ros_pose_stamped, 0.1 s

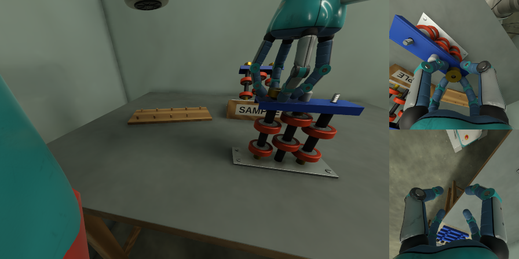R 355 -285 218, 0 0 -100, 94 33 0, 57, tips 0 -35 123, 35 0 123, 0 35 123, -35 0 123. L 405 115 159, 0 1 -100, -87 -49 0, 35, tips 0 24 123, 23 0 122, 0 -24 123, -24 0 124. Base. Head 44 30. Camera 142 63 212, 62 60 -50, 69 -72 0
right_pose: {position: {x: 0.3553, y: -0.2850, z: 0.2182}, orientation: {x: -0.579, y: -0.816, z: 0.002, w: 0.000}}
right_gripper: {position: 0.0569}
right_thumb: {thumb_x: 0.0000, thumb_y: -0.0350, thumb_z: 0.1227}
right_index: {index_x: 0.0354, index_y: 0.0000, index_z: 0.1228}
right_middle: {middle_x: 0.0000, middle_y: 0.0353, middle_z: 0.1228}
right_ring: {ring_x: -0.0352, ring_y: 0.0000, ring_z: 0.1228}
left_pose: {position: {x: 0.4050, y: 0.1152, z: 0.1586}, orientation: {x: -0.863, y: 0.506, z: 0.004, w: 0.002}}
left_gripper: {position: 0.0351}
left_thumb: {thumb_x: 0.0000, thumb_y: 0.0244, thumb_z: 0.1231}
left_index: {index_x: 0.0227, index_y: 0.0000, index_z: 0.1224}
left_middle: {middle_x: 0.0000, middle_y: -0.0242, middle_z: 0.1227}
left_ring: {ring_x: -0.0242, ring_y: 0.0000, ring_z: 0.1236}
base: {forward: 0.0000, left: 0.0000, turn_left: 0.000}
head: {pan: 0.767, tilt: 0.521}

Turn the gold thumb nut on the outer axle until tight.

right_pose: {position: {x: 0.3555, y: -0.2849, z: 0.2181}, orientation: {x: -0.579, y: -0.816, z: 0.002, w: 0.001}}
right_gripper: {position: 0.0570}
right_thumb: {thumb_x: 0.0000, thumb_y: -0.0351, thumb_z: 0.1226}
right_index: {index_x: 0.0350, index_y: 0.0000, index_z: 0.1227}
right_middle: {middle_x: 0.0000, middle_y: 0.0353, middle_z: 0.1227}
right_ring: {ring_x: -0.0353, ring_y: 0.0000, ring_z: 0.1227}
left_pose: {position: {x: 0.4065, y: 0.1158, z: 0.1582}, orientation: {x: -0.956, y: 0.294, z: 0.000, w: 0.000}}
left_gripper: {position: 0.0356}
left_thumb: {thumb_x: 0.0000, thumb_y: 0.0241, thumb_z: 0.1234}
left_index: {index_x: 0.0247, index_y: 0.0000, index_z: 0.1234}
left_middle: {middle_x: 0.0000, middle_y: -0.0246, middle_z: 0.1227}
left_ring: {ring_x: -0.0243, ring_y: 0.0000, ring_z: 0.1235}
